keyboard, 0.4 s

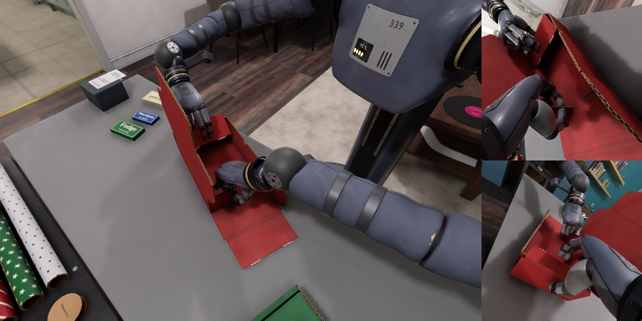R -128 453 508, 12 96 -27, 42 -29 -86, 56, tips 15 10 124, 24 80 125, 6 81 125, -10 40 66, -22 39 59. L -47 501 320, -32 94 -16, 53 4 -84, 0, tips 16 -34 107, 20 -48 105, 6 -49 65, -10 -43 56, -22 -41 51. Base. Camera 526, -4 75 66, 100 5 0

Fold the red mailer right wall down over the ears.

R> a1 f4 w1 x24 thumb -1 2 0 L> r5
